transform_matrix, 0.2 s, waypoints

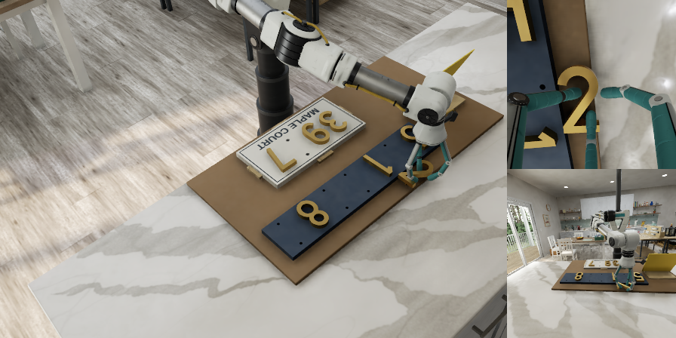R 707 -73 37, 0 -1 -100, 80 -60 1, 32, tips 0 -23 200, 19 11 199, -20 11 199. Base. Camera 1265 -1029 1177, -57 40 -71, 65 75 -10
matrix: 0.597 0.802 0.003 0.707 0.802 -0.597 -0.009 -0.073 -0.006 0.008 -1.000 0.037; gripper: 0.032; thumb: 0.000 -0.023 0.200; index: 0.019 0.011 0.199; middle: -0.020 0.011 0.199
base: 0.000 0.000 0.000

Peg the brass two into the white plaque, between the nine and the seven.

matrix: 0.597 0.802 0.003 0.707 0.802 -0.597 -0.009 -0.073 -0.006 0.008 -1.000 0.038
